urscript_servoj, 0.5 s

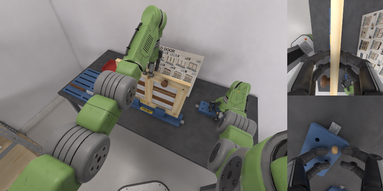R joints 43 34 24 25 153 107 -74, 491 -540 745, 1 14 -99, -100 6 0, 26, tips 19 -22 130, 18 20 130, -18 20 131, -18 -19 130. L joints -31 71 13 26 123 144 -62, 622 -129 1056, 0 0 -100, 81 -58 0, 15, tips 18 15 145, 18 -16 146, -18 -16 146, -18 15 146. Torso joints 683. Base. Head -9 52. Camera 110 -15 1523, 61 -9 -79, -15 -99 0
servoj([0.7497, 0.5886, 0.4187, 0.4402, 2.6656, 1.8594, -1.2930]) # right
rq_move(202) # right
set_thumb([0.019, -0.022, 0.130]) # right
set_index([0.018, 0.020, 0.130]) # right
set_middle([-0.018, 0.020, 0.131]) # right
set_ring([-0.018, -0.019, 0.130]) # right
servoj([-0.5425, 1.2415, 0.2327, 0.4614, 2.1475, 2.5085, -1.0737]) # left
rq_move(225) # left
set_thumb([0.018, 0.015, 0.145]) # left
set_index([0.018, -0.016, 0.146]) # left
set_middle([-0.018, -0.016, 0.146]) # left
set_ring([-0.018, 0.015, 0.146]) # left
set_torso([0.683])
set_base([0.000, 0.000, 0.0000])
set_head([-0.1497, 0.8999])

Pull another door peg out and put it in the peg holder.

servoj([0.7424, 0.5007, 0.5393, 0.4855, 2.6068, 1.9483, -1.3217]) # right
rq_move(205) # right
set_thumb([0.019, -0.020, 0.130]) # right
set_index([0.018, 0.020, 0.131]) # right
set_ring([-0.018, -0.020, 0.130]) # right
servoj([-0.5431, 1.2221, 0.2350, 0.4764, 2.1507, 2.5020, -1.0685]) # left
rq_move(255) # left
set_thumb([0.018, -0.015, 0.127]) # left
set_index([0.018, 0.029, 0.115]) # left
set_middle([-0.018, 0.029, 0.115]) # left
set_ring([-0.018, -0.027, 0.118]) # left
set_torso([0.691])
set_base([0.000, 0.000, 0.0001])
